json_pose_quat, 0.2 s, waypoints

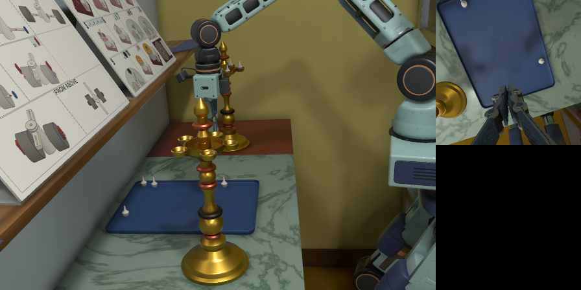R 548 114 209, 1 0 -100, 14 -99 0, 2. Base. Camera 110 1185 630, 34 -87 -36, -94 -34 -7
{"arm": {"position": [0.548, 0.114, 0.209], "rotation": [0.000, 0.998, 0.069, 0.005], "gripper": 0.002}, "base": [0.000, 0.000, 0.000]}

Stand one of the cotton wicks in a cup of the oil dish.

{"arm": {"position": [0.546, 0.157, 0.244], "rotation": [-0.003, 0.998, 0.056, 0.005], "gripper": 0.004}}
